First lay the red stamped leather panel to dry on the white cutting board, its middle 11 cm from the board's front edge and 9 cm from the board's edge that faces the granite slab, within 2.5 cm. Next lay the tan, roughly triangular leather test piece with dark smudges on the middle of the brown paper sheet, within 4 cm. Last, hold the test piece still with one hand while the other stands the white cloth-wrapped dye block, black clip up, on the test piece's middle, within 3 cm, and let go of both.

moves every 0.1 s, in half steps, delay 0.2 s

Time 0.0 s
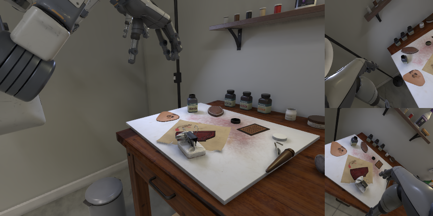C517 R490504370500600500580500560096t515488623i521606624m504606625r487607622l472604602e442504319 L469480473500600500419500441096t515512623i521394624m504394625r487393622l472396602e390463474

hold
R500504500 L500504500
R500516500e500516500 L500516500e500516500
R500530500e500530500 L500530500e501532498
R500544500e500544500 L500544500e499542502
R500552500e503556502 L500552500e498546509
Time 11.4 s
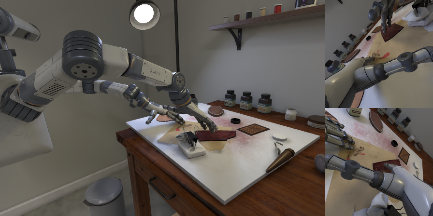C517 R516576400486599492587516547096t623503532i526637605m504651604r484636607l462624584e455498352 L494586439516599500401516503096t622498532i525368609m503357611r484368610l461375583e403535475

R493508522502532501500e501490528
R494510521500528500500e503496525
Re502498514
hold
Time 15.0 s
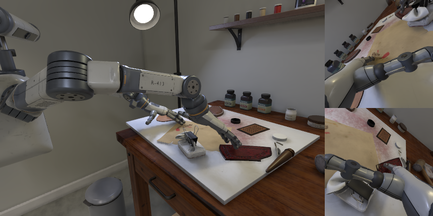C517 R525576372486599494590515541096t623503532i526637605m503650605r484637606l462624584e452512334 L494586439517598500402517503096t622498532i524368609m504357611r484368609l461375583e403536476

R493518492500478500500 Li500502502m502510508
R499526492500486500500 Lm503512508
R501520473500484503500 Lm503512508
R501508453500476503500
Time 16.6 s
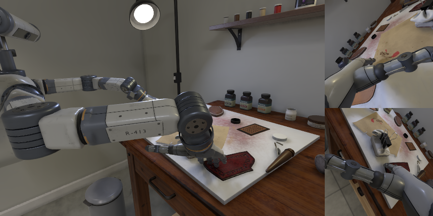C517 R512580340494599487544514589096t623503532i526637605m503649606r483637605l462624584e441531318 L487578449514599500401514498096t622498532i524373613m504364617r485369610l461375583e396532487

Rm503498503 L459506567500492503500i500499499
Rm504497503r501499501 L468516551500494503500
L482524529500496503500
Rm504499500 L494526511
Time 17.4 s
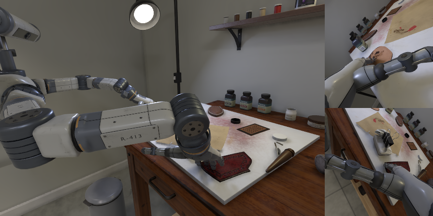C517 R511580339494599487543515589096t623503532i526637605m506652603r485636606l462624584e441532318 L475583468511599501401512489096t622498532i524372612m504359613r485369610l461375583e385534498

R500500500m496496504r498498502
R500486500m496494507 L505506496500500497500
R502470501m497494507r500498502 L506512495499500494500
R502452507500508500500m500497504r501500500 L504512498
R505440514502518497500m502504497r501501499 L498510499i501493494
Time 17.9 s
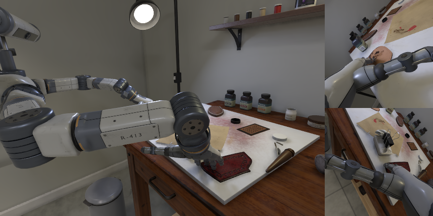C517 R511578339493599486543515589096t622503532i526637605m502647608r482635607l462624584e441531318 L476584467513599501401513489096t622498532i524372612m504359613r485369610l461375583e386535497

R508442526505524496500m503505495 L488508496500496500500m501501501
R510450536506530495500r501501499 L475506491502494501500i501494494m501502501
R511456541508532493500 L460504487500492503500i500497498m501504503r500502501
R513460543508532493500m500501499 L449504481499490502500i500501501m501506504r500503502
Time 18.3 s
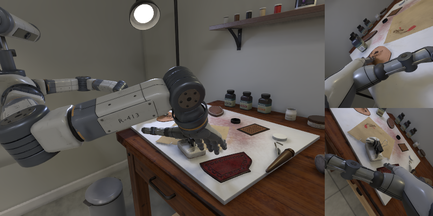C517 R512566343493599490555512582096t622503532i526637605m504649606r483636607l462624584e441531318 L475585466515599502402515488096t622498532i525367608m504357612r485369610l461375583e384536498

R513460545508532493500 L446504479499488502500i500503503m501507505r501504503
R512462544508530493500 L447504477500488503500m500508505r501504503
R510470536506522495500 L445506476500486503500m500507505
R508478526504514498500 L444506477499486504500m499505504r500503501
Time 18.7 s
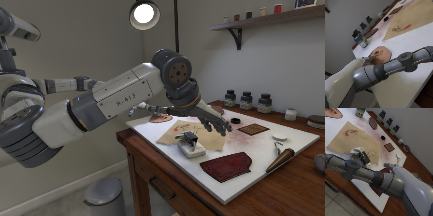C517 R514557353497600497574504567096t622503532i526637605m504651605r484636606l462624584e441531318 L464585462516599503403516480096t622498532i525368609m505360613r485371611l461375583e380536501

R503488515501508498500 L447506480499488504500m498503503r499501500e492512504
L453506482499490504500m498502502r499499499
L464506488m498501501r499497499
L475504491499496504500m499501501r499496498
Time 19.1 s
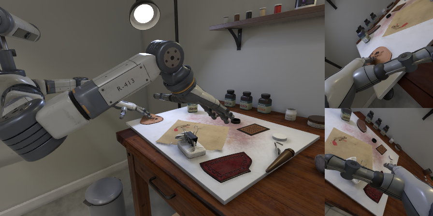C517 R516553358499600499580502559096t622503532i526637605m504651605r484636606l462624584e441529318 L453585457516599505406516471096t622498532i525369610m504360614r485372611l461375583e379538502

L486490495m500501501r500497499
L494472498i499501501m502502502r501500500
L500456500m502501501r501502501
L500448500499500502500m501500499
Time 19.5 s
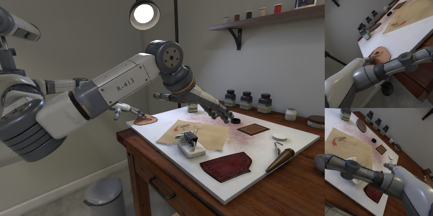C517 R516553358499600499580501560096t622503532i526637605m504651605r484636606l462624584e441529318 L449583456514599505406515469096t622498532i525369610m503360614r484367609l461375583e378536502

L500456500m500499499
L500470500
L500486500
hold
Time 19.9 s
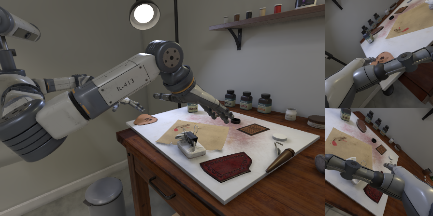C517 R516553358499600499580501560096t622503532i526637605m504651605r484636606l462624584e441529318 L449574456514599504406514468096t622498532i524370611m504359613r485370611l461375583e379531503

hold
hold
L500500500e503488500
Le498460499
L503498500e501446496
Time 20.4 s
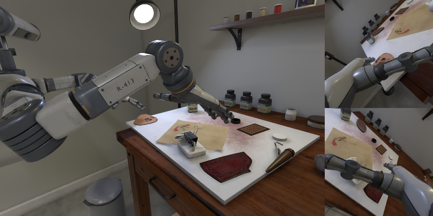C517 R516553358499600499580501560096t622503532i526637605m504651605r484636606l462624584e441529318 L449572456513599504406514468096t622498532i524370611m504359613r485370611l461375583e379530502

Le499442494
Le499440492
Le497440488
Le498440483
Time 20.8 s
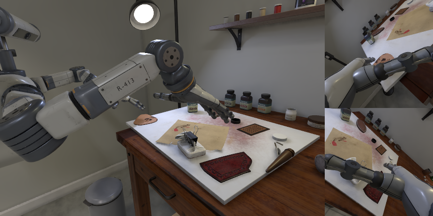C517 R516553358499600499580501560096t622503532i526637605m504651605r484636606l462624584e441529318 L449572456513599504406514469096t622498532i524370611m504359613r485369611l461375583e378518501

L500498503500502497500t496506516i499515509m500524510r503526511l504508510e494446485
L503490512498512493500t481513549i497536515m500547512r503536511l511529523
L506486522494524488500t455514571i497534512
L506486528495530484500t427504570i498526505r500516501
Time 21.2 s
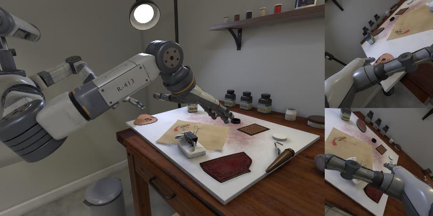C517 R516553358499600499580501560096t622503532i526637605m504651605r484636606l462624584e441529318 L449572456515599504406515470096t620502540i523378616m504372620r486383618l464380589e376507500

L506488528496532482500t411489547i500515501m500512500r500513500
L508490526495532484500i500513500m500512500r500512500l501506503
L509494527493532482500t465487505i500513500m499512500r500513500l501505502
L508498526493532482500t490490500i500511500m499512500r500512500l501511502
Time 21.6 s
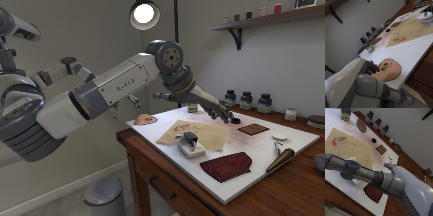C517 R516553358499600499580501560096t622503532i526637605m504651605r484636606l462624584e441529318 L451569461526596496404526491082t535508623i521413625m505409625r487411621l472405607e363512507

L508498526493532482500t498491499i500505500m500510500r500505500l501515501
L508498526493532482500t500489500i500503500m500505500r500504500l500512500
L509498525493532482500t500488500m500504500r500502500l500505500
L512498524493532482500t500499500m500501500l500502500
